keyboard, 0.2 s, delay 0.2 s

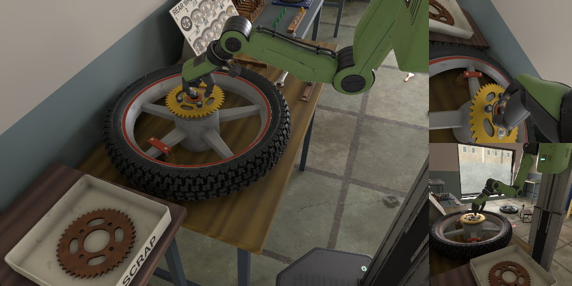R -75 582 795, 1 97 25, -100 -1 6, 13, tips 15 27 124, 15 67 125, 7 44 74, -10 41 66. Base. Camera 777, -4 70 71, 100 6 0

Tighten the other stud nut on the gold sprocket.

> f9 s3 x1 thumb 0 -6 1 index -1 4 1 middle -1 0 0 ring 0 -1 0
